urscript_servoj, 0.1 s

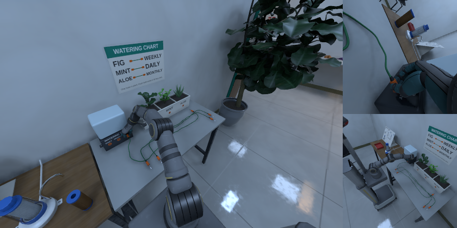R joints 23 58 19 58 27 66 -125, 607 -7 58, 28 3 -96, -11 99 0, 7, tips 18 28 104, 19 49 105, 4 47 105. Torso joints 525. Base. Camera 2 103 688, 59 -50 -63, -65 -76 0
servoj([0.3956, 1.0160, 0.3329, 1.0164, 0.4625, 1.1545, -2.1863])
rq_move(233)
set_thumb([0.018, 0.028, 0.104])
set_index([0.019, 0.049, 0.105])
set_middle([0.004, 0.047, 0.105])
set_torso([0.525])
set_base([0.000, 0.000, 0.0000])

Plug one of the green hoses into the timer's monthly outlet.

servoj([0.4129, 0.9834, 0.3404, 1.0792, 0.4707, 1.1214, -2.2067])
rq_move(255)
set_thumb([0.017, 0.058, 0.089])
set_index([0.016, 0.029, 0.095])
set_middle([0.004, 0.036, 0.099])
